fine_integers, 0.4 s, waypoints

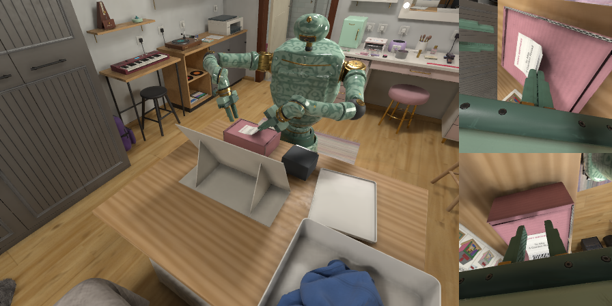R 549 -247 115, 7 36 -93, -98 18 0, 30. L 586 -92 115, -7 -70 -71, 13 70 -70, 0. Base. Camera 1508 177 727, -71 -33 -62, -41 91 -2
54947,-24693,11459,-18100,21809,3418,2981,58633,-9213,11463,-2350,-28841,11968,1,0,0,0

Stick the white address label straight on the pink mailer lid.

56779,-18427,9913,-18296,22317,2833,2981,58692,-9150,11470,-2355,-28837,11950,0,6,-1,3
